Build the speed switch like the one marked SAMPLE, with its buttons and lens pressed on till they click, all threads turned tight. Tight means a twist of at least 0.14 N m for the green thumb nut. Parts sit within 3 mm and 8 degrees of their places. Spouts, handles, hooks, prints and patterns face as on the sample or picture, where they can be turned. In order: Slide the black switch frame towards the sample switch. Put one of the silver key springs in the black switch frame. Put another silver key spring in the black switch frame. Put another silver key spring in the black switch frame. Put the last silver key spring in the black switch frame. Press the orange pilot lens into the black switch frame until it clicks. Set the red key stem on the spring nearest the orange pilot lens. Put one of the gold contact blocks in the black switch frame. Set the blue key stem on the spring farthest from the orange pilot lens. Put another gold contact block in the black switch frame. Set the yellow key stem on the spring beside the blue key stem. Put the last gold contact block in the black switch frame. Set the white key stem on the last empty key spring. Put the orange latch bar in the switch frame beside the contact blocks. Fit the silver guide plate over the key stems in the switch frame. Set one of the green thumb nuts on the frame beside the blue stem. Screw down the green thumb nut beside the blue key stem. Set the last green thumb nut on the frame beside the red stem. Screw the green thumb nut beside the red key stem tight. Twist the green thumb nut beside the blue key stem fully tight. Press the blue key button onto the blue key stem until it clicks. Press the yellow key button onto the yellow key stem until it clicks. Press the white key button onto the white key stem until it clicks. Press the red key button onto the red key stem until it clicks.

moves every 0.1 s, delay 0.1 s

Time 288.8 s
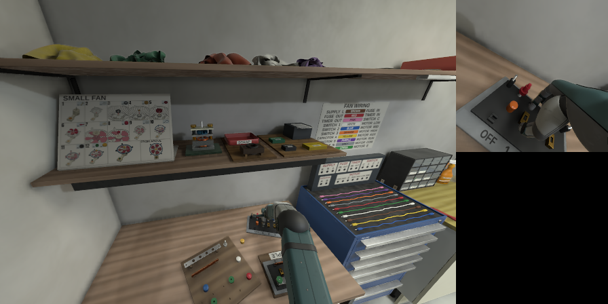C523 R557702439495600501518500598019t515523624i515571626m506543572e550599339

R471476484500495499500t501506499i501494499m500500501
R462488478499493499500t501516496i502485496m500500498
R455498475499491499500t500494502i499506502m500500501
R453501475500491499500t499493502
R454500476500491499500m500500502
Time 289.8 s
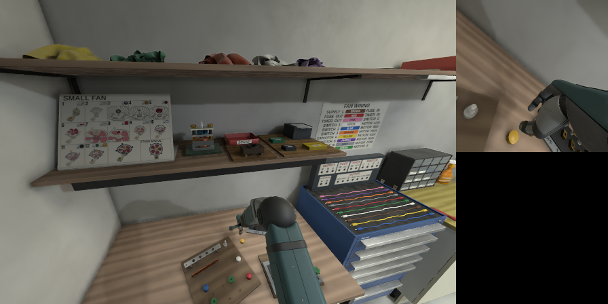C523 R515695415499600500487500599014t515526624i516567626m506544574e532577329

R456506476500491499500
R461517480500492500500
R472523485499494500500
R486521493
R495515498500499500500
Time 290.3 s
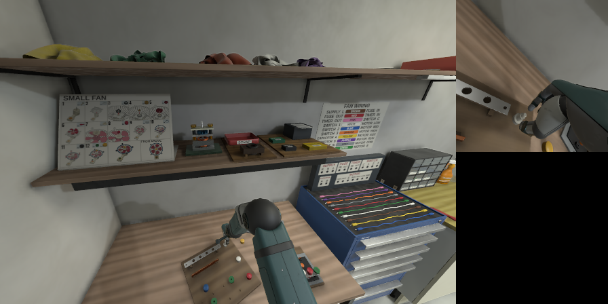C523 R496702405500600500473500596014t515526624i516567626m506544574e522577328

R499508500
R500504500
hold
R500500500
hold
hold
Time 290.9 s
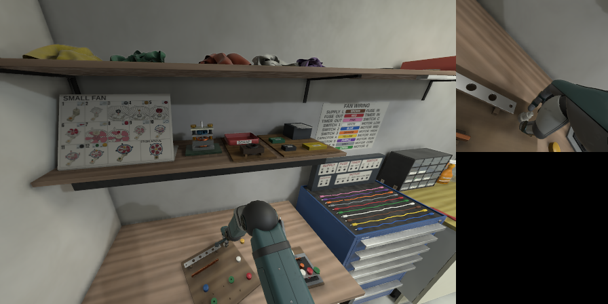C523 R495705405500600500473500596014t515526624i516567626m506544574e521581329

hold
Rt501503499i500497499
Rt500507499i500493498m500500497
Rt500505500i500495500m499500500
R499500500m500500501
Rt500502501i500498501
Rt500503500i500495500
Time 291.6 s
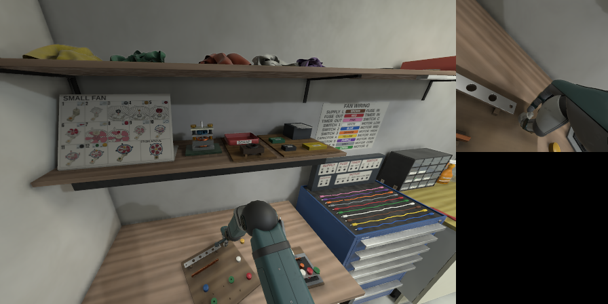C523 R495705405500600500473500596006t515531624i516562625m506544574e521581329

Rt500504500i500495500
Rt500505500i501495500
Rt500502499i500498499
Rt501505498i501494498m500500498
Rt501506498i501493497m500500497
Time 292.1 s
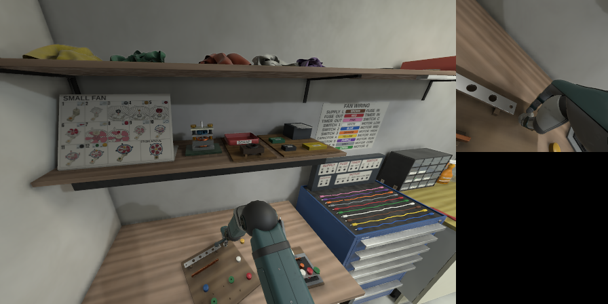C523 R495705405500600500473500596002t515534625i516558626m506544575e521581329

R501498500t501507498i501493498
R501489500m500500497
R503480501t501508498m500500497
R515477510500503500500m500500497
R528478520500506500500i501493498m500500497
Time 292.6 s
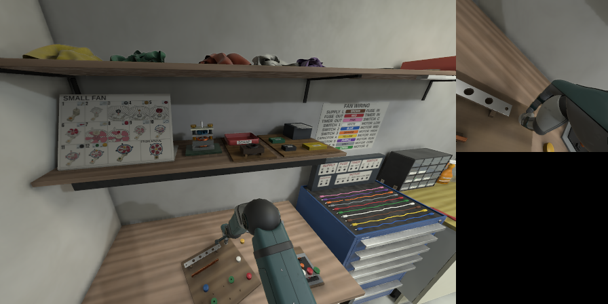C523 R496700406500600500473500596001t515534624i516557625m506544570e521577328

R538484527500508500500m500500497
R543489531500509500500m500500497
R545491531500509500500
R546491532501508500500m500500497
R547492531501508500500
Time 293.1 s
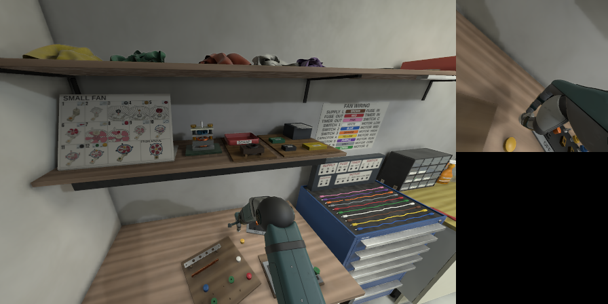C523 R517692421500600500489500599001t515535624i516557626m507544566e531577329

R547492531501508500500
R546492532501507500500m500501498
R546492532501507500500
R546492531501507500500
R546493531501507500500
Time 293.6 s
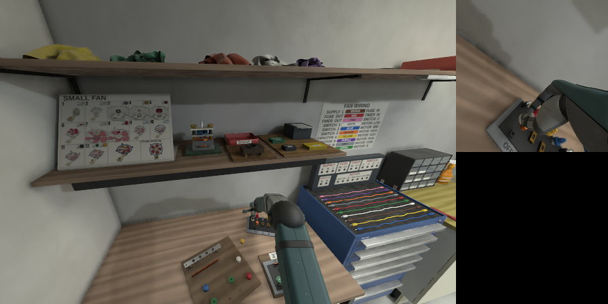C523 R542688438500600501503499600002t515535624i516557626m507545563e542585335

R543500529501506500500
R538508526500505500500
R524515516
R511518506501501500500
R503512501
